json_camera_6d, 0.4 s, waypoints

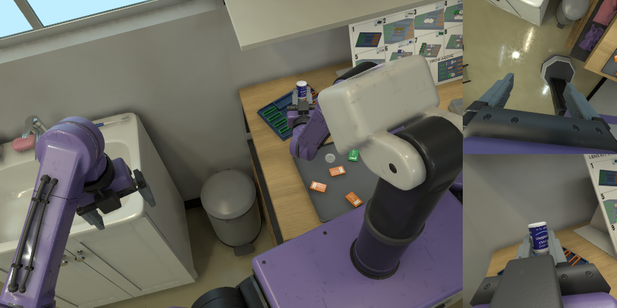R 222 -193 1195, 6 -81 58, 99 -3 -15, 31. L -205 107 724, 14 56 82, 91 -40 12, 94. Base. Camera 1827, -14 -56 -82
{"right": {"position": [0.222, -0.193, 1.195], "rotation": [-0.138, -0.585, -0.799, 0.988, -0.029, -0.149], "gripper": 0.031}, "left": {"position": [-0.205, 0.107, 0.724], "rotation": [-0.392, -0.727, 0.564, 0.909, -0.400, 0.116], "gripper": 0.094}, "base": [0.000, 0.000, 0.000]}

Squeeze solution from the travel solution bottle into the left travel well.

{"right": {"position": [0.222, -0.193, 1.195], "rotation": [-0.138, -0.585, -0.800, 0.988, -0.029, -0.149], "gripper": 0.001}, "left": {"position": [-0.205, 0.107, 0.724], "rotation": [-0.392, -0.727, 0.564, 0.909, -0.400, 0.116], "gripper": 0.094}, "base": [0.000, 0.000, 0.000]}
